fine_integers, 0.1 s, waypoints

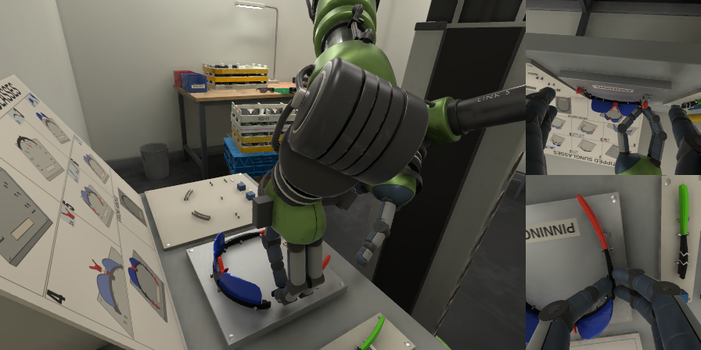R 419 12 38, 0 3 -100, 22 98 3, 1, tips 0 -10 145, 12 8 147, -12 8 147. L 277 -21 51, 77 -28 -57, 29 95 -6, 126, tips 0 75 145, 12 -74 147, -12 -74 147. Base. Camera 614 184 313, -59 -69 -43, -77 63 4
41887,1166,3828,3458,31219,489,99,0,-1044,14508,1152,759,14689,-1151,771,14692,27690,-2117,5088,2893,21690,-2386,12610,0,7518,14543,1152,-7407,14654,-1152,-7407,14654,0,0,0

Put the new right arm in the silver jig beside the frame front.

42296,1082,2949,4171,31059,401,0,0,-575,14336,1152,274,14507,-1152,271,14492,27705,-2169,5084,2912,21767,-2369,12610,0,7519,14542,1152,-7410,14652,-1151,-7410,14652,7,-13,-4
